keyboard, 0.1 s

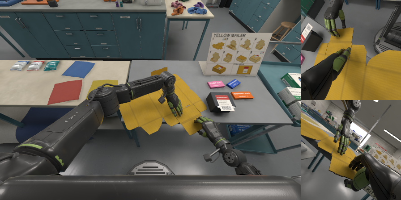R 275 624 262, -17 84 52, -21 -55 81, 40, tips 15 19 124, 21 74 125, 4 74 125, -12 75 122, -27 77 109. L 93 597 373, -36 92 14, -87 -39 31, 30, tips 55 -104 75, 27 -143 97, 4 -153 102, -18 -145 97, -40 -122 85. Base. Head 0 54. Camera 1429, 0 81 59, 100 0 0

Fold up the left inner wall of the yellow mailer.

R> a3 r7 w6 x1 L> x15
